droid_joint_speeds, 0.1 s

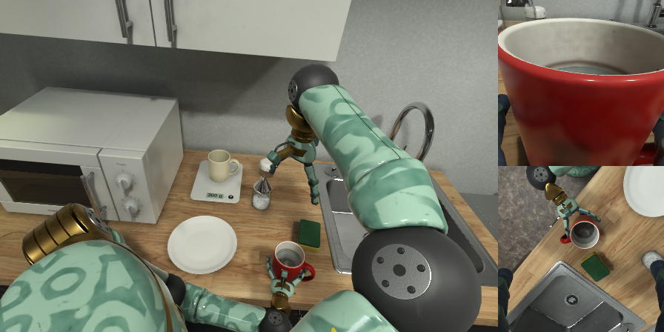R joints 138 15 -104 80 133 -98 -27, 358 -2 378, 0 0 -100, 0 100 0, 83, tips 0 -50 96, 0 49 97. L joints 24 -4 -58 84 115 93 -8, 422 2 52, 83 53 -17, 53 -85 0, 83, tips 0 50 96, 0 -49 97. Torso joints 458. Camera 47 -200 695, 56 55 -62, 74 -67 7

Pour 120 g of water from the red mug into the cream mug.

[0.00, 0.00, 0.00, 0.00, 0.00, 0.00, 0.00, 0.00, 0.000, 0.000, 0.000, 0.000, 0.000, 0.000, 0.02, 0.02, 0.04, 0.01, 0.02, -0.03, -0.02, 0.00, 0.000, 0.000, 0.000, 0.000, 0.000, 0.000, 0.000]
